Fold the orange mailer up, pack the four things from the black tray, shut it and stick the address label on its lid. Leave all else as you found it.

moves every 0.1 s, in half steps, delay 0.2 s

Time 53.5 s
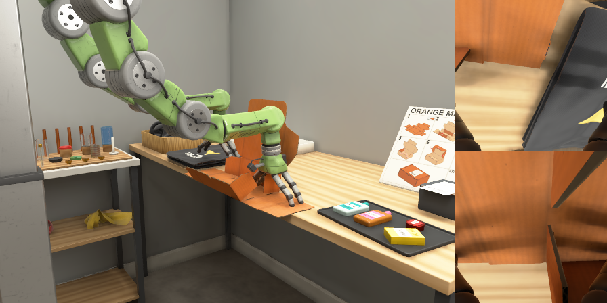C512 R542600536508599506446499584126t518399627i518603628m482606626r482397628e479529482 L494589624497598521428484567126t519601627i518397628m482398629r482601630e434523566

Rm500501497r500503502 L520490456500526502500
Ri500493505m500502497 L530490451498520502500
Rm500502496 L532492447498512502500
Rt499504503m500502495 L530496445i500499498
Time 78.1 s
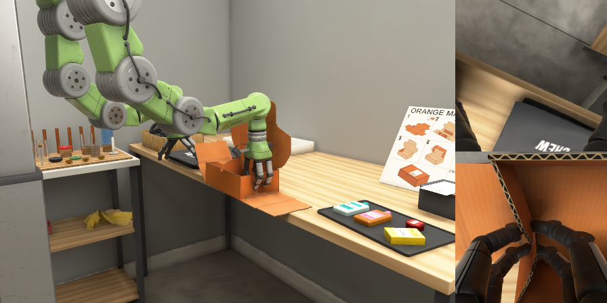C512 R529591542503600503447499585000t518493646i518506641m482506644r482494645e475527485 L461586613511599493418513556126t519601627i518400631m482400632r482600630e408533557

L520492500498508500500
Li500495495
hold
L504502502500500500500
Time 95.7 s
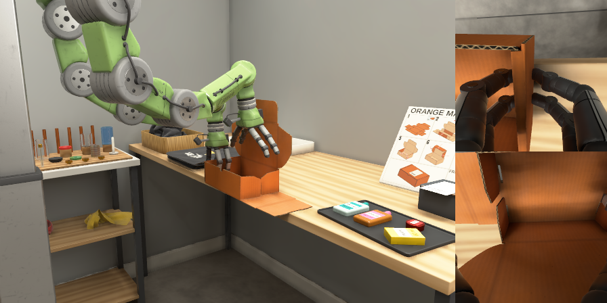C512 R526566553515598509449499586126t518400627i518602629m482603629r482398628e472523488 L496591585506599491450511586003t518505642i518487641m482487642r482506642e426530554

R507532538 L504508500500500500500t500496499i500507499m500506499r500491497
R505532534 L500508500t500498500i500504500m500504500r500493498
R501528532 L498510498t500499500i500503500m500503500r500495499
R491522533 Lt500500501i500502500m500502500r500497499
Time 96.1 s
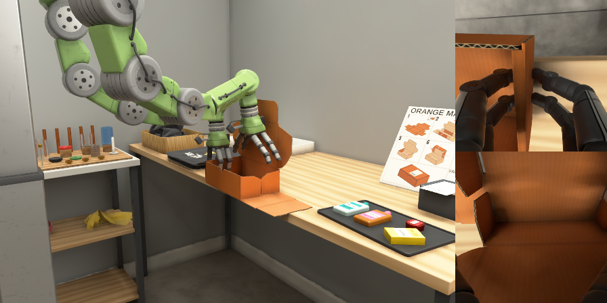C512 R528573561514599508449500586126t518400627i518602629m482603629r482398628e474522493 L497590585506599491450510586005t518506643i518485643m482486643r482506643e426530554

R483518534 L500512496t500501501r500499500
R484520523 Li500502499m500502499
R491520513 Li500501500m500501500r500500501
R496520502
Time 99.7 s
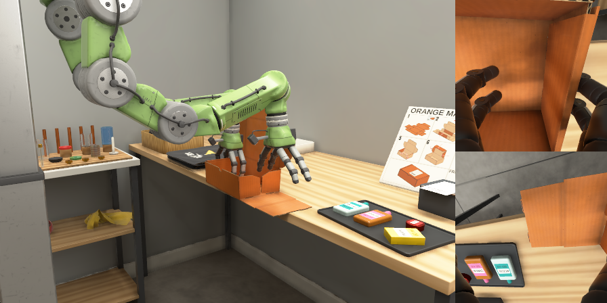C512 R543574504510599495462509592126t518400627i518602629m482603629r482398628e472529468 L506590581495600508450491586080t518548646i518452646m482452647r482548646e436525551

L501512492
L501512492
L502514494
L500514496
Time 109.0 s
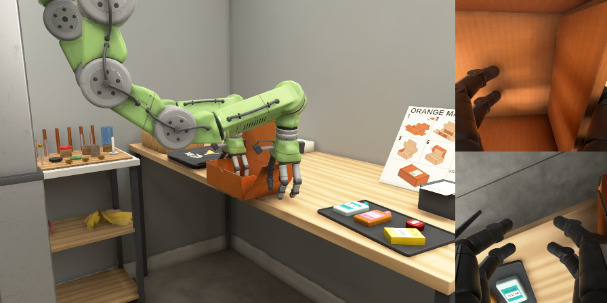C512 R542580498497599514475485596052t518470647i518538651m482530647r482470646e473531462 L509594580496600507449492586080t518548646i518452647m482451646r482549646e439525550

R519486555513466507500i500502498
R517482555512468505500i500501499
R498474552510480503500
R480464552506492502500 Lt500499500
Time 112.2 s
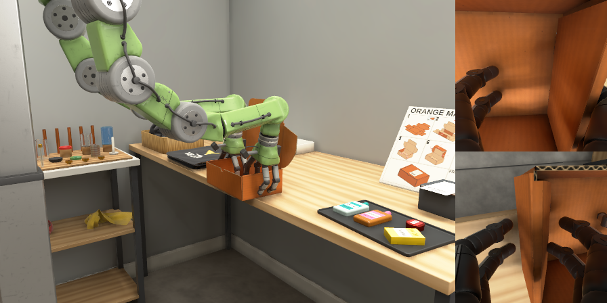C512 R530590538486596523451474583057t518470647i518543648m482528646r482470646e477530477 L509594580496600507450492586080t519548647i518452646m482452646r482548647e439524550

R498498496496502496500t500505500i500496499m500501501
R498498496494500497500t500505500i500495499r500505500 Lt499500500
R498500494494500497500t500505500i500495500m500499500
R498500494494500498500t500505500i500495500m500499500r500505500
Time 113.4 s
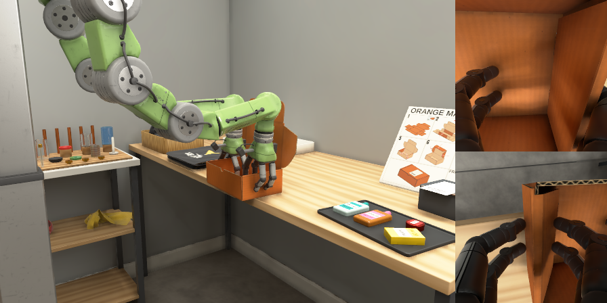C512 R529589535492599513450485585033t518487647i518536647m482536647r482486646e475530477 L509594580496600507450492586080t518548647i518452646m482452647r482548647e439524550

R498500496496500498500i500499500r500505500
Rt501500500r500501499 Lr500497501
Rt500511496i500483497m500483497r500515493 Lt500499501
Rt500521490i500467490m500467491r500528483
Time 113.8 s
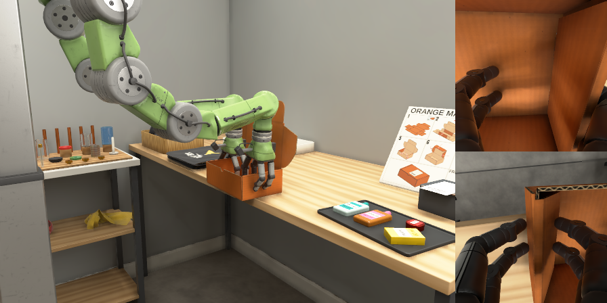C512 R528588534494599510450488586034t518487646i518537647m482537647r482490647e474530477 L509594580496600507450492586080t518548646i518452646m482452647r482548646e439524550

Rt500525485i500458483m500458484r500536475 Lm500499500
Rt500521487i500468487m500468487r500534476 Lt501499500
Ri500471488m500471488
Ri500476490m500476490
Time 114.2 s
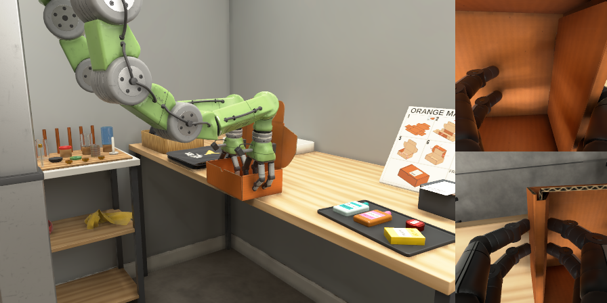C512 R528589534494599510450489586016t518494644i518525645m482526645r482494645e474530477 L509594580496600507450492586080t518548647i518452646m482452647r482549647e439525550

Rt500520488i500479491m500478491r500533477
Lt500499500
hold
hold
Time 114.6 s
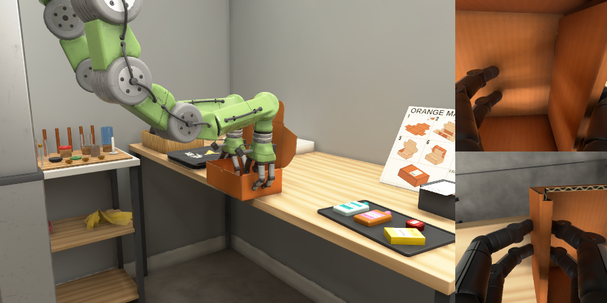C512 R528589533494599509450489586004t518498642i518517643m482517642r482498643e474530477 L509594580496600507450492586080t519548647i518452646m482452646r482549647e439524550

R497500508 Lt499499500
R497506508 Lr500496500
R497512508
R497518508 Li500501502
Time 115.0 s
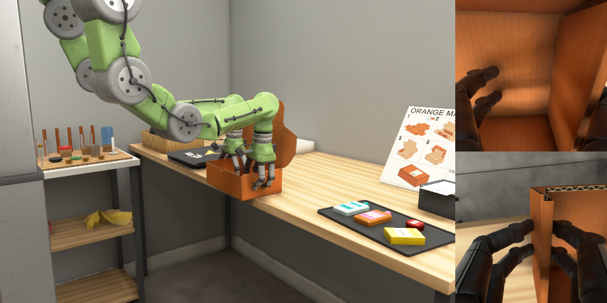C512 R529589533495599509450489586003t518498643i518517643m482518643r482498644e474530477 L509594580496600507450492586080t519548647i518452646m482452646r482549647e439524550

R497524506i500474488m500474488r500532478 Lr500496501
R497530506
Lt500498500
Li500500501r500495501
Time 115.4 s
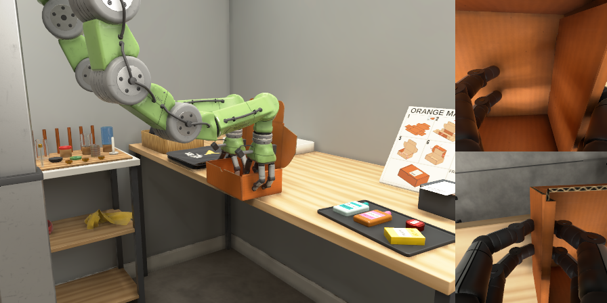C512 R529590533495599510450488586003t519499642i518518643m482518643r482499643e474530477 L509594580496600507449492586080t518548646i518453647m482452647r482549646e439524551

R495530508
hold
R495528508 L494518497t500499500i500501500m500502500r500498500
R495522508 L492508501i500504500m500505500r500499500
R495512508 L488498505t501500500r500501500
R495504506 L479492512494502497500m500505500e474518502
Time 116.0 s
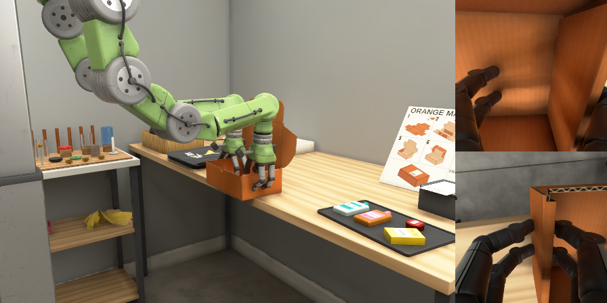C512 R529590533495599511450488586003t519499642i518518643m482518643r482499643e474530477 L508594580496600507449492586080t518548646i518453647m482452647r482549647e439524551

R494496504 L465488519483500489500t500501500i500504500m500505500e459522511
R494494500 L456488522479500488500i500504499m500505500e453520516
L455490520479500488500i500505499m500505500
L471492510485500491500i500505500m500505500
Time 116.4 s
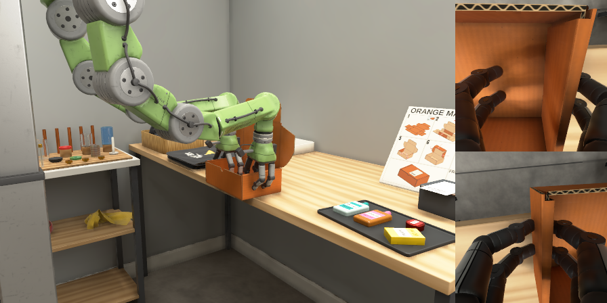C512 R529589534494599510450488586003t518499642i518518644m482519643r482500644e474530477 L503592583500600499449501586075t519548646i518457647m482459647r482549647e433528552

Li500505500m500505500
L500496498i500505500m500505500
Li500505500m500505500
Li500505500m500505500
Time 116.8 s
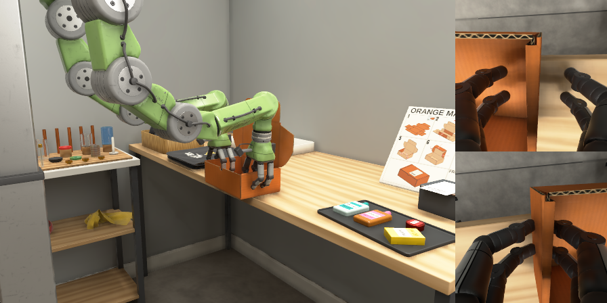C512 R528589534494599510450489586003t518499642i518518644m482519644r482500644e474530477 L499591585506599490450511586070t518549646i518463647m482464647r482549647e427530554

Rt500518489i500473486m500471486 L498498500i500505500m500505500
L496496500i500505500m500505500
L496496498i500505500m500505500
L498496498i500505500m500505500
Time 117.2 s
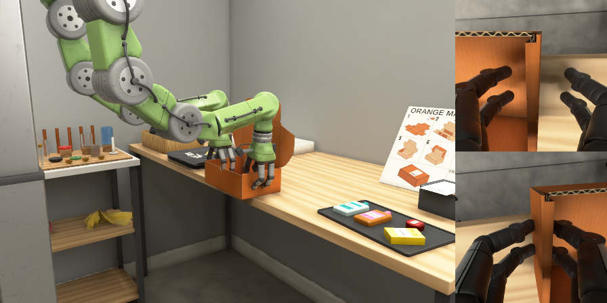C512 R528589534494599510450489586003t518499642i518518644m482519644r482500644e474530477 L499591585505599490450511586064t518549646i518469647m482470647r482549647e427530554

Li500505500m500505500
Li500505500m500505500
L498498498i500505500m500505500
L498496498i500505500m500505500
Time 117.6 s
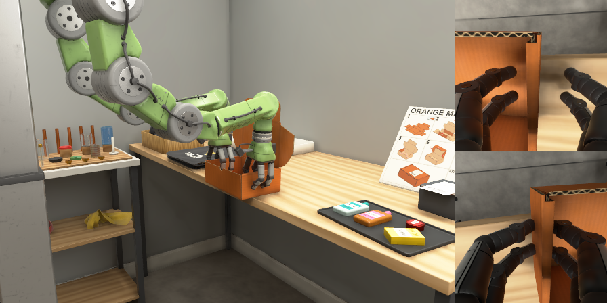C512 R528589534494599510450489586003t518499643i518518644m482519644r482500644e474530477 L499590585505599490450511586058t518549646i518475647m482476647r482549647e427529554

Li500505500m500505500
Li500505500m500505500
Li500505500m500505500
Li500505500m500505500
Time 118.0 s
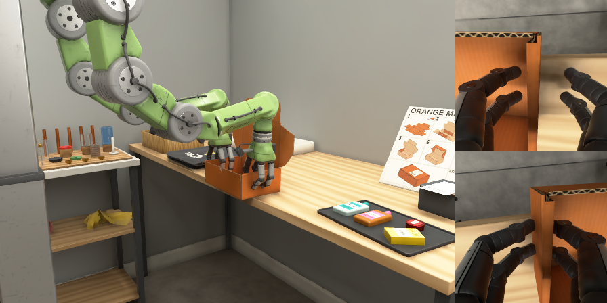C512 R528589534494599510450489586003t518499643i518519644m482519644r482500644e474530477 L499590584505599490450511586052t518549646i518480647m482481647r482549647e427529554

Li500505500m500505500
Li500505500m500505500
R498498498 L494496497i500505500m500505500
Li500505500m500505500
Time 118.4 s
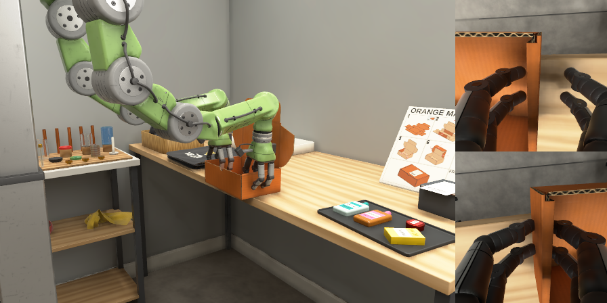C512 R528589534494599510450489586003t518499643i518518644m482519644r482500644e474530477 L499590584505599490450511586047t518549646i518486647m482487647r482549647e427529554

Li500505500m500505500
R498498498 L498498498i500505500m500505500
Lt500498500i500501499m500501499r500499500
Lt500487499i500513493m500514493r500483499
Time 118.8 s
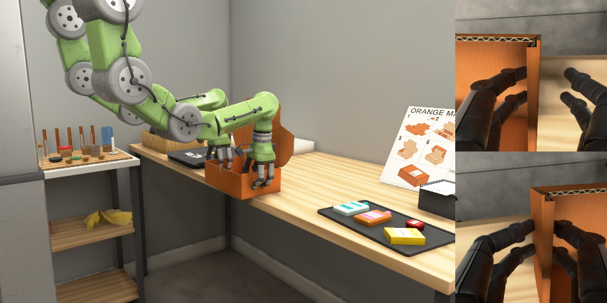C512 R528589534494599510450489586003t518499643i518519644m482519644r482500644e474530477 L498589584505599490450511586041t518549646i518492647m482493647r482549647e427530554

R498498498 Lt500475497i500526484m500527483r500466495
Lt500469494i500534476m500535475r500457489
Lt500479495i500528480m500528479r500470491
Rt500516490i500469486m500469485r500528479 Lt500481493i500530480m500529479r500470488
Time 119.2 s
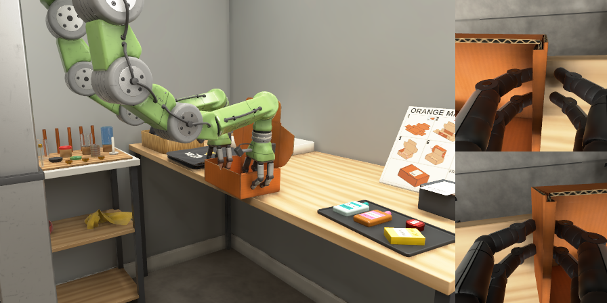C512 R528589535494599510450488586003t518501642i518520644m482521644r482502643e473530477 L499589583505599490450512586011t518530645i518503641m482504641r482527645e427530553

Lt500481494m500529480
hold
Li500530477m500529477
Lt500481493m500529477
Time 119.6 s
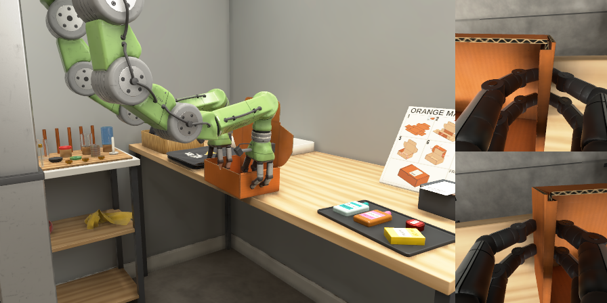C512 R528589535494599510450488586003t518501642i518520644m482521644r482502643e473530477 L499589583505599490450511586004t518525644i518506642m482506642r482526644e427530553

R503498494 L492496505
R502482496500500500500 L492480503
R498466498 L488464501500500500500
R482470503502498500500 L472468504498498500500
R467484509500496500500 L453482510498496500500
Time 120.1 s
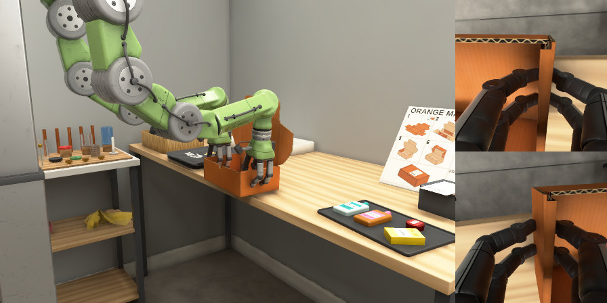C512 R528586535494599510449488585003t518501643i518520644m482521644r482502643e474530477 L498587583505599490450511586004t518526645i518506642m482507642r482526645e427529553

R457492512500496500500 L445492513500496500500
R453494514500496500500 L443496515500496500500
R453498512500496500500 L441496515500496502500
R457496512500496500500 L445496513500496502500
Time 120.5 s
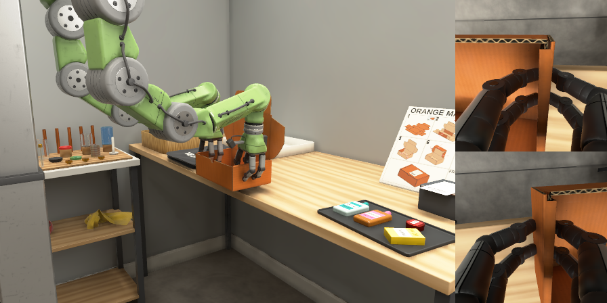C512 R520583538493599511447487584003t518501643i518520644m482521644r482502643e470530477 L489583585506599490447512584004t518526645i518506642m482507642r482527645e421530552

R474498506 L465498509
R490500499 L484498505i500530475r500469487
hold
R502500496
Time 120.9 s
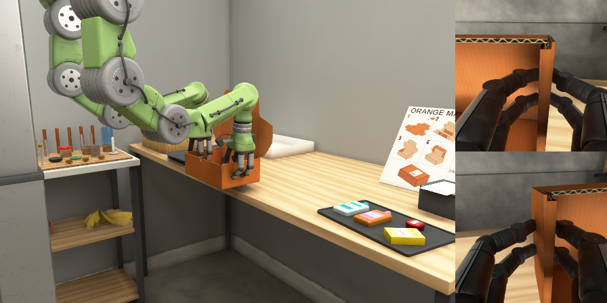C512 R513582541493599511445487582003t518501643i518520644m482521644r482502643e466531477 L481583587506599490445512583004t518526645i518506642m482507642r482527645e414532550

L496498500500500500500
B503495500
B511487500
B519477500
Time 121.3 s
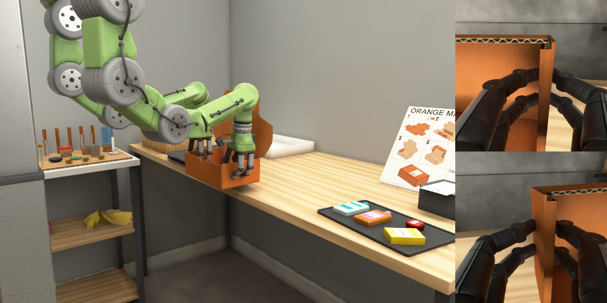C512 R513583541493599511445487583003t518501643i518520644m482521644r482502643e466531477 L481583587506599490445512583004t518526645i518506642m482507642r482527645e414532550

B527468500
B533460500
B538455500
B540453500
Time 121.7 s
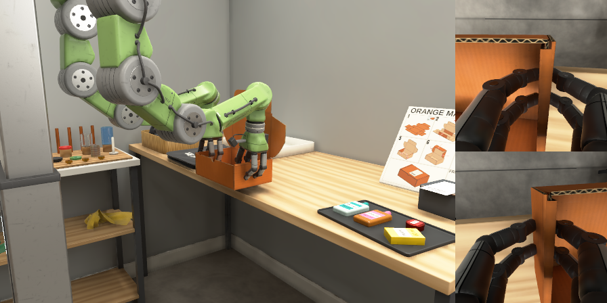C512 R526582537493599511445487582003t518501643i518520644m482521644r482502643e478531473 L494583583506599490445512583004t518526645i518506642m482507642r482527645e425532547

B540452500
B538454500
Rt500517489i500470485r500527480 B535459501
Li500531474r500469488 B529465500
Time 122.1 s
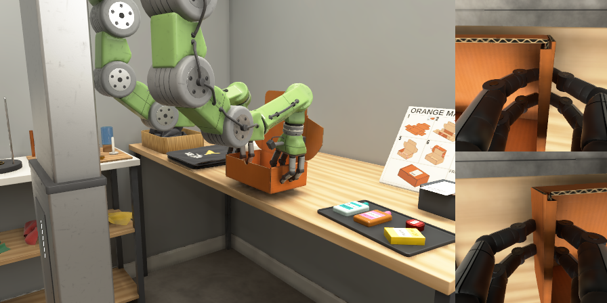C512 R553583529492599511445487582003t518501643i518520644m482521644r482502643e503531466 L521583575506599490445512583004t518526645i518506642m482507642r482527645e451532539

B523473500
B516482500
B507491500
hold
